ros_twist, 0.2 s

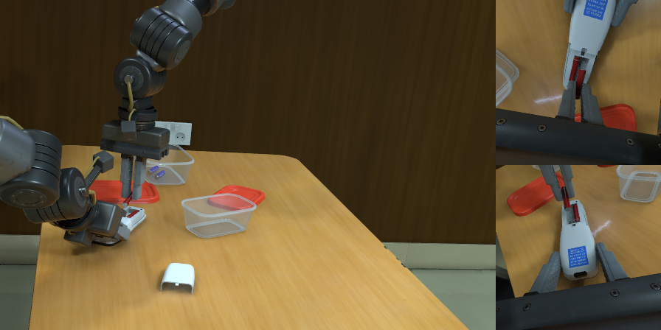R 361 -64 18, 0 84 -54, 100 0 0, 53. L 357 41 54, 0 -1 -100, -100 -2 0, 10. Camera 825 -1073 474, -22 94 -28, 96 26 11

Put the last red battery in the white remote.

right_twist: {linear: {x: 0.000, y: 0.000, z: 0.000}, angular: {x: 0.00, y: 0.00, z: 0.00}}
right_gripper: {position: 0.043}
left_twist: {linear: {x: -0.004, y: -0.003, z: -0.002}, angular: {x: -0.01, y: 0.00, z: -0.06}}
left_gripper: {position: 0.007}
